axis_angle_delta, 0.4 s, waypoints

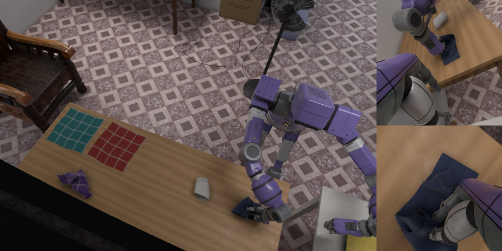R 550 -30 840, 2 -82 -57, -1 57 -82, 3, tips 14 33 126, 25 51 126, 6 52 125, -10 43 56. L 501 317 972, 1 0 -100, -26 97 0, 24, tips 15 -19 124, 15 -74 125, 7 -43 74, -10 -40 66. Base. Camera 964 -211 2184, -47 -21 -86, -43 90 1

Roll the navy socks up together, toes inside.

right position: -0.1 0.4 0.1; rotation: 0.03 0.04 1.00 0.2; gripper: 0.0; thumb: 0.1 1.1 -0.4; index: -0.1 -0.1 -0.1; middle: 0.0 -0.1 -0.1; ring: 0.0 0.0 0.2
left position: 0.1 0.0 0.0; rotation: 0.19 0.44 -0.88 0.5; gripper: 2.5; thumb: 0.0 0.0 0.0; index: 0.0 0.0 0.0; middle: 0.0 0.0 0.0; ring: 0.0 0.0 0.0
base: 0.0 0.0 0.0
